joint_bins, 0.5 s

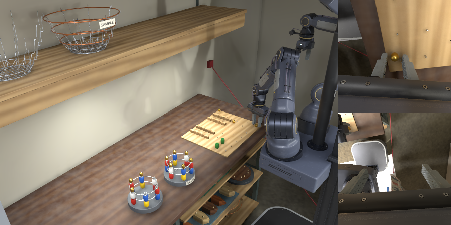R joints -17 -19 -22 103 -27 93 -6, 278 -377 377, 0 0 -100, 0 -100 0, 110. L joints -66 71 -30 92 25 39 112, 378 -132 31, 0 0 -100, 99 -12 0, 30. Torso joints 565. Base. Camera -429 1287 993, 65 -59 -48, -69 -73 -4

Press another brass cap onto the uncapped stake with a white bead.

128 128 128 128 128 128 128 255 126 124 126 128 127 132 129 0 128 128 128 128
